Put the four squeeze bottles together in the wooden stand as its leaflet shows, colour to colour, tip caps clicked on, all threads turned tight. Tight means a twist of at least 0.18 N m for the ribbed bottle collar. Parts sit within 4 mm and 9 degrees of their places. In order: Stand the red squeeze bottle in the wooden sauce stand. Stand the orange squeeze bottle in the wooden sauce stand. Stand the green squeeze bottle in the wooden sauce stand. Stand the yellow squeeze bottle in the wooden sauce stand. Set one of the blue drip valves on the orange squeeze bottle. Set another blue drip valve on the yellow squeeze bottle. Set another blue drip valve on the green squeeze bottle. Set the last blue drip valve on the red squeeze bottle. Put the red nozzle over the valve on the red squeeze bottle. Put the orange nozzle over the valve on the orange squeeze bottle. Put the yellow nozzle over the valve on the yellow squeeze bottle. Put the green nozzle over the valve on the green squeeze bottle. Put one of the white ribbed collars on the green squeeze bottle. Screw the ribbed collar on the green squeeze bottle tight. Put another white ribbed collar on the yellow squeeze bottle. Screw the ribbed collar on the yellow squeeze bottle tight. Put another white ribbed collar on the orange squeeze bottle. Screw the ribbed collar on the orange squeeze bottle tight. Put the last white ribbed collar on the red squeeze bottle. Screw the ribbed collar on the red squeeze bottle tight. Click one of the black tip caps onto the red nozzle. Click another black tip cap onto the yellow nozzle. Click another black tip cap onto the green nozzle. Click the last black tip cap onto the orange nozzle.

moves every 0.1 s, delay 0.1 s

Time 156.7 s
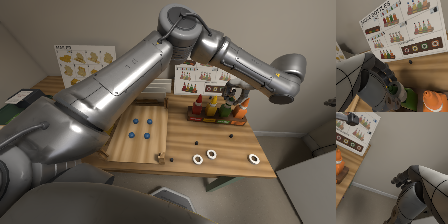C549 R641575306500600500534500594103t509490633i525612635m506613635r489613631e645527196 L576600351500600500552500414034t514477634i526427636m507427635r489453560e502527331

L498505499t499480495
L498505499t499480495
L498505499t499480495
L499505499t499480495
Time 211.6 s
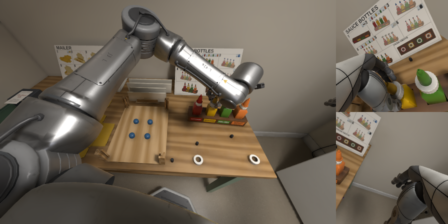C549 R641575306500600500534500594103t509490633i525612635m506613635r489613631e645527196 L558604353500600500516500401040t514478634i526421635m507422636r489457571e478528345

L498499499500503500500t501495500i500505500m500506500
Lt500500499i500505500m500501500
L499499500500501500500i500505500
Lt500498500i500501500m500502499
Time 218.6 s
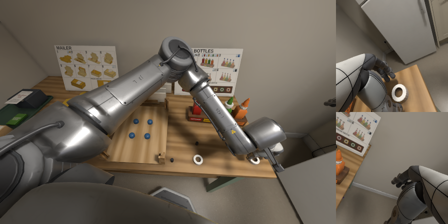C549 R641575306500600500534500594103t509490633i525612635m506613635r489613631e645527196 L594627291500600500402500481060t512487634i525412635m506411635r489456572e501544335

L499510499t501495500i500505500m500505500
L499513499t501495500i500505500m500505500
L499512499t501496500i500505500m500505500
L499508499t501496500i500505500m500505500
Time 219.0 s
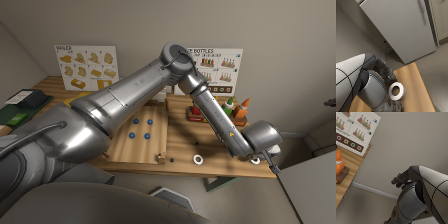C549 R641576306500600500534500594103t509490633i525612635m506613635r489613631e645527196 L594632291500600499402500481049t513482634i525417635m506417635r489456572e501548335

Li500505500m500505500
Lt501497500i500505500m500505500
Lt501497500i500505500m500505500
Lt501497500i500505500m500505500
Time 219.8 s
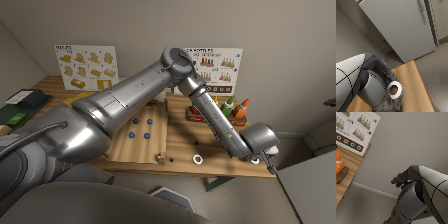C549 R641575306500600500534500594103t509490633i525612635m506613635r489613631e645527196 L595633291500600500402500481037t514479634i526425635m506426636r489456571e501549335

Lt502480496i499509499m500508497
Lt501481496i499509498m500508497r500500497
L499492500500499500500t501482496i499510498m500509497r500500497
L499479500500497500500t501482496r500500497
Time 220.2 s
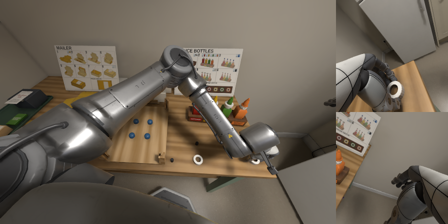C549 R641576306500600500534500594103t509490633i525612635m506613635r489613631e645527196 L594632291500600499402500480034t514476634i526426635m507426635r489456567e501548335

L499468503501492500500t501482496r500500497e501475498
L498464508501486500500t501482496r500500497e502472496
L499465513500482500500t501482496r500499497e501474496
L499469517500481500500t501482496r500499497e500477496
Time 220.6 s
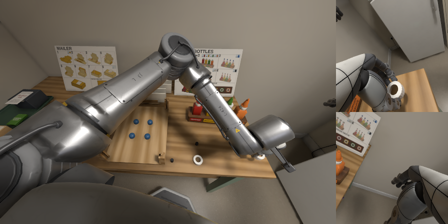C549 R641576306500600500534500594103t509490633i525612635m506613635r489613631e645527196 L595619295500600500407500463034t514476634i526426635m507427635r489456563e501538335

L499473518500480500500t501482496
L499476519500480501500t501482496r500499498
L499479520501480501500t501482496
L499481521501480500500t501482496r499498499
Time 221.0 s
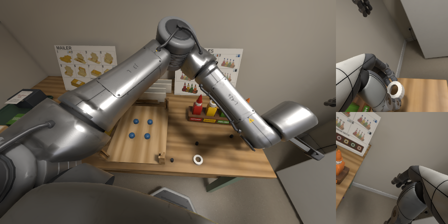C549 R641576306500600500534500594103t509490633i525612635m506613635r489613631e645527196 L595608303500600499421499438034t514476634i526426635m507427635r489455561e501531333

L499483521501480500500t501482496
L499484521500481500500t501482496e505489493
L500485521501480500500t501482496
L499485522501480500500t501482496
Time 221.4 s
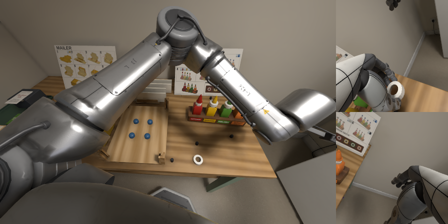C549 R641575306500600500534500594103t509490633i525612635m506613635r489613631e645527196 L595601313500600500445500416034t514476634i526426635m507427635r489453560e502526331

L499486522501480501500t501482496
L499486522500480500500t501482496
L499486521500481500500t501482496
L499486521501481500500t501482496
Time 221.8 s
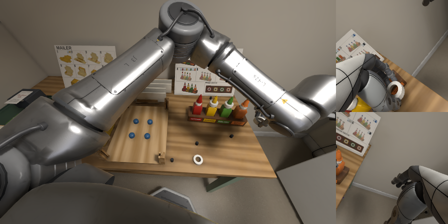C549 R641575306500600500534500594103t509490633i525612635m506613635r489613631e645527196 L595596323500600499471499404034t514476634i526426635m507427635r488453560e504524329

L499486522501480501500t501482496
L500485523501480500500t501482496e512496489
L500485523501480500500t501482496e512496488
L499485524501481500500t501482496
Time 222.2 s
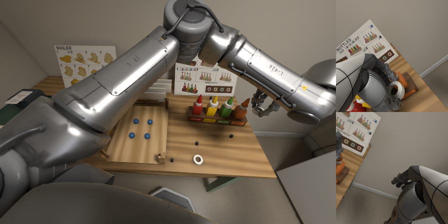C549 R641576306500600500534500594103t509490633i525612635m506613635r489613631e645527196 L595590332500600500500500400034t514476634i526426635m507427635r488453560e507522325

L498483525501481500500t501482496
L499482527500480500500t501482496
L499485527500482500500t502482496
L499490527501484500500t502482496
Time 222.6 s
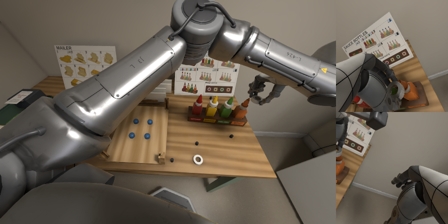C549 R641575306500600500534500594103t509490633i525612635m506613635r489613631e645527196 L596584344500600499526499404034t514476634i526426635m507427635r488453560e511523321

L499499521501488500500t502482496
L498511513501492500500t502482496
L498518505501496500500t502482496
L498518501t502482496
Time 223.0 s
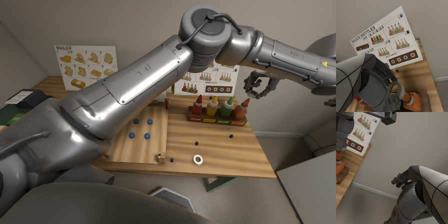C549 R641575306500600500534500594103t509490633i525612635m506613635r489613631e645527196 L596589349500600499536500407034t514476634i526426635m507427635r488453560e515528319

L498516499t502482496e505511499
L498517499t502482496e505509498
L498516499t502482496
L498514499t502482496
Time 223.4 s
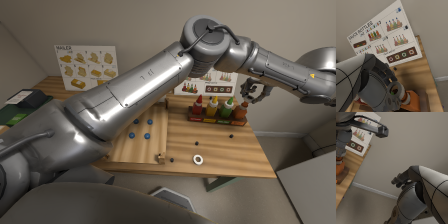C549 R641575306500600500534500594103t509490633i525612635m506613635r489613631e645527196 L596595349500600500536500407034t514476634i526426635m507427635r488453560e515531320

L498509499t502482496
Lt502482496
L499500499t502481496
Lt502481496
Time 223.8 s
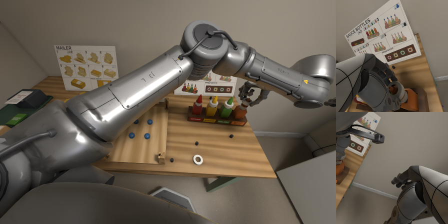C549 R641575306500600500534500594103t509490633i525612635m506613635r489613631e645527196 L596598349500600500536500407034t514476634i526426635m507427635r488453560e516532320

Lt502482496
L498500499t502482496
L497502499501500499500t502482496
L496504499501500498500t502482496m500508498
L496505499501500498500t502482496
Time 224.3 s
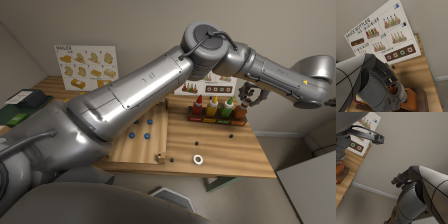C549 R641575306500600500534500594103t509490633i525612635m506613635r489613631e645527196 L595599349501600501536500407034t514476634i526426635m507427635r488453560e515533321

L497504499500500498500t502482496
L498504498t502482496
L498505498t502482496
L499506499t502482496
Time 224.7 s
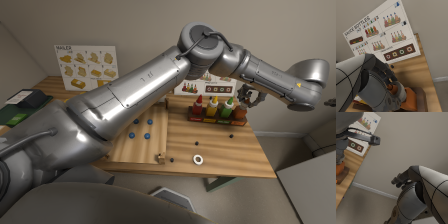C549 R641575306500600500534500594103t509490633i525612635m506613635r489613631e645527196 L595601349503600501536500407034t514476634i526426635m507426636r488453560e514534322

L499505499t502482496
L498503499t502482496
Lt502482496
Lt502482496
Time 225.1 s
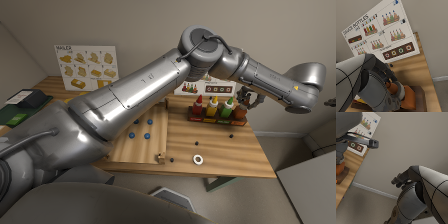C549 R641575306500600500534500594103t509490633i525612635m506613635r489613631e645527196 L595603349503600501536500407034t514476634i526426635m507427636r488453560e514535322

Lt502481496
L499500500500501500500t502481496m500509497
L499500500500511500500t502480496i498511498
L498500500500524500500t502480495i498511497
L498501500500537500500t502480495e471491524
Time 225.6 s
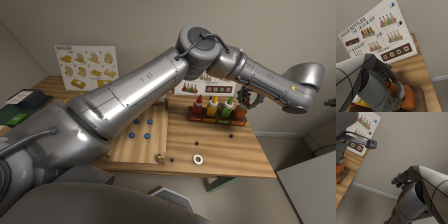C549 R641575306500600500534500594103t509490633i525612635m506613635r489613631e645527196 L595603349503600501514500401034t514476634i526427635m507427635r488453560e510533326

L498501501500546499500t502480495
L498500500499550499500t502480495i498510497e461496529
L499501500499551500500t502480495
L499501500500551500500t502480495e463505523
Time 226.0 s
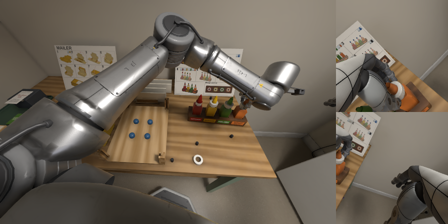C549 R641575306500600500534500594103t509490633i525612635m506613635r489613631e645527196 L596603349502600499455500411034t514477634i526427635m507427635r488453560e495531337

L499500500499551499500t502480495
L499501500499550499500t502479495e475506514
L499501500499549499500t502480495
L498500500499546499500t502480495
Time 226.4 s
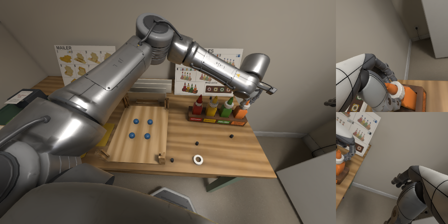C549 R641575306500600500534500594103t509490633i525612635m506613635r489613631e645527196 L596603349500600498405499470034t514477634i526426635m507427635r488453560e485532342

L499500500499543499500t502480495
L499500500499541499500t502480495e506540504
L499500500499544500500t502480495
L498501500499546500500t502480495
